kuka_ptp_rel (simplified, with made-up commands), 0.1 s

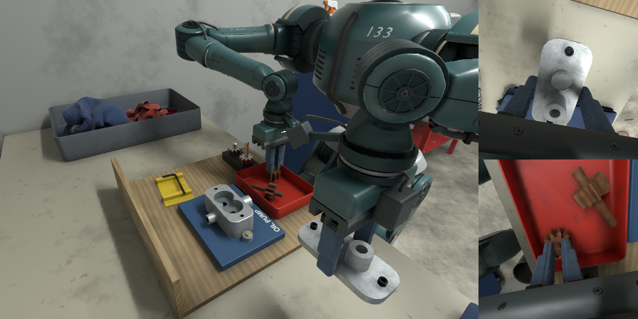R joints 91 23 -105 131 -98 79 18, 268 -49 60, 0 0 -100, 100 1 0, 11. L joints 93 61 -86 110 -87 96 -40, 429 278 164, 0 1 -100, -100 -1 0, 58. Torso joints 355. Base. Camera 667 398 432, -47 -72 -51, -84 54 1

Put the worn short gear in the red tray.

R: PTP_REL {A1 -0.10, A2 -0.04, A3 -0.07, A4 -0.08, A5 -0.09, A6 -0.04, A7 -0.03}
R: GRIP(23.9)
L: GRIP(47.9)
